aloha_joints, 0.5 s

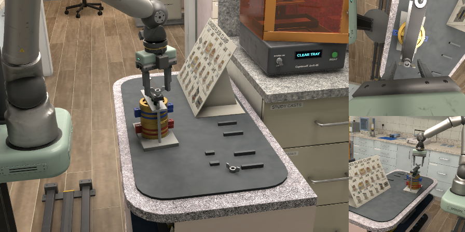R joints 75 18 82 122 -21 57 -95, 417 -19 202, 0 0 -100, 92 39 0, 58. Torso joints 482. Base. Camera 283 -1300 741, 13 89 -44, 99 -15 -3
[1.310, 0.315, 1.432, 2.134, -0.373, 0.993, -1.651, 0.52, 0.482, 0.000, 0.000, 0.000]

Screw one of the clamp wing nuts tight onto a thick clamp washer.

[1.333, 0.608, 1.632, 2.131, -0.671, 1.151, -2.442, 0.27, 0.482, 0.000, 0.000, 0.000]
